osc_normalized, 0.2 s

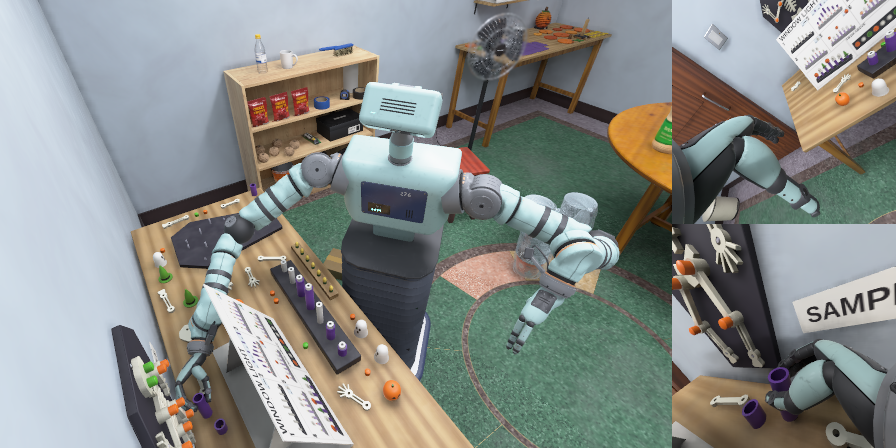R 704 -323 62, 53 76 -39, 82 -57 0, 20, tips 12 22 104, 20 54 105, 5 56 105. L 420 350 251, 0 0 -100, -91 42 0, 81, tips 13 10 103, 18 -89 104, 3 -90 105. Base. Camera 981 124 957, -72 -25 -65, -31 95 -2

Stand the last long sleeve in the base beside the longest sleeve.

[-0.036, -0.033, 0.013, -0.014, -0.001, -0.014, 0.55, -0.002, -0.006, 0.003, 0.000, 0.000, 0.000, 0.000, 0.000, 0.000, 0.000, 0.000, 0.000, 0.000, 0.000, 0.000, -1.00, 0.000, 0.000, 0.000, 0.000, 0.000, 0.000, 0.000, 0.000, 0.000, 0.000, 0.000, 0.000]
